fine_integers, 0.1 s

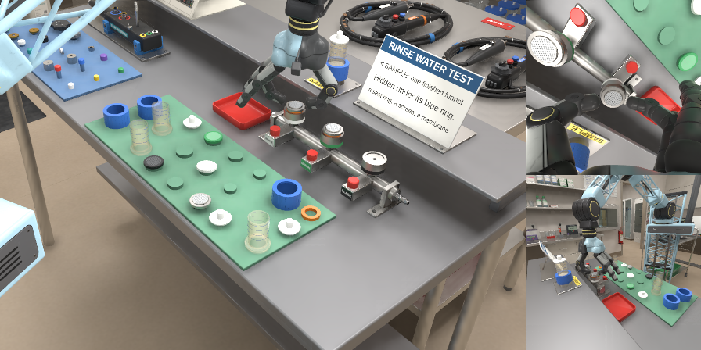R 849 -196 950, 3 3 -100, -23 97 2, 41, tips 0 -33 158, 30 113 166, 0 31 160, -30 113 166. Camera -231 -595 1626, 73 32 -60, 42 -91 4
84862,-19582,95000,-3557,30854,438,4070,0,-3307,15788,3034,11251,16615,0,3093,16021,-3034,11262,16643

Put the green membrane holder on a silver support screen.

84373,-18890,95823,-4175,30880,409,4131,0,-3292,15802,3034,12266,15882,0,3133,16012,-3034,12346,15796
